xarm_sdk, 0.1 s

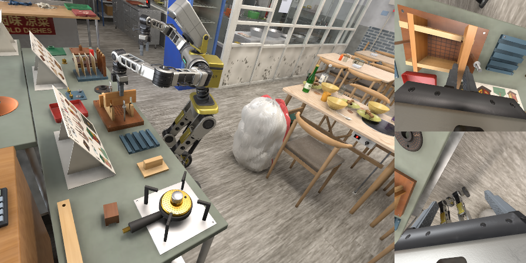R 340 -310 1075, 0 0 -100, -36 -93 0, 110. L 489 170 986, 0 0 -100, -35 94 0, 13. Base. Camera 433 1355 1603, -28 -77 -58, -96 23 16
right.set_servo_cartesian([340.0, -310.5, 1074.8, -179.8, -0.1, -21.2])
right.set_gripper_position(850)
left.set_servo_cartesian([489.4, 170.0, 986.3, -179.9, -0.1, -159.7])
left.set_gripper_position(101)
base.move(0.0, 0.0, 0.0)

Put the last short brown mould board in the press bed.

right.set_servo_cartesian([340.2, -310.5, 1074.7, -179.8, -0.1, -21.2])
left.set_servo_cartesian([489.4, 170.0, 981.3, -179.8, -0.1, -159.7])
left.set_gripper_position(1)
base.move(0.0, 0.1, 0.0)
